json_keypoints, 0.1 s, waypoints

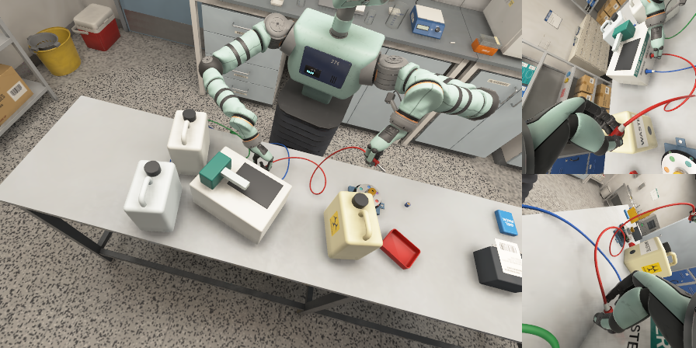R 540 -42 49, 29 2 -96, -5 100 0, 11, tips 13 23 104, 13 56 106, 6 36 62. L 494 265 282, -3 25 -97, -87 47 14, 10, tips 13 -27 105, 21 -49 106, 6 -50 105. Base. Camera 1042 106 853, -51 -15 -85, -43 89 11
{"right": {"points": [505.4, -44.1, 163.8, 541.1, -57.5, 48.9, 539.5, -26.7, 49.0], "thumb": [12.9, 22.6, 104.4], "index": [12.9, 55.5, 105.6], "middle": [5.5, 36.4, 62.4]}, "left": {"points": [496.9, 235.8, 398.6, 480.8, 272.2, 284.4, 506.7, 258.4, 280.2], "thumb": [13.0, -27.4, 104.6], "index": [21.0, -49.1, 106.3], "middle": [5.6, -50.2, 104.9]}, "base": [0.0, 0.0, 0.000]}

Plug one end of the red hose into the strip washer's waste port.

{"right": {"points": [506.2, -45.0, 169.0, 542.2, -58.7, 54.2, 540.4, -26.8, 54.3], "thumb": [12.8, 22.2, 104.3], "index": [12.7, 56.7, 105.4], "middle": [5.5, 36.2, 61.3]}, "left": {"points": [496.6, 235.9, 398.3, 485.3, 269.8, 283.3, 502.8, 260.6, 280.6], "thumb": [15.3, -41.2, 100.1], "index": [18.7, -39.2, 102.5], "middle": [4.9, -45.2, 103.7]}, "base": [0.0, -0.1, 0.000]}
